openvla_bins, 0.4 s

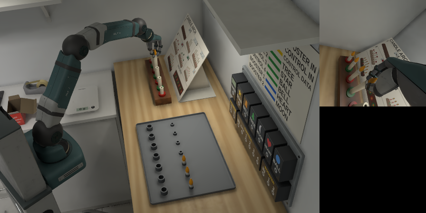R -22 -263 1804, 7 77 64, 61 -54 58, 5, tips 16 35 124, 25 56 125, 7 55 125. Base. Camera 1131, -7 -77 -64

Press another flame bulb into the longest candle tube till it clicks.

128 132 131 128 128 128 29 126 109 135 130 140 132 129 139 132 128 128 128
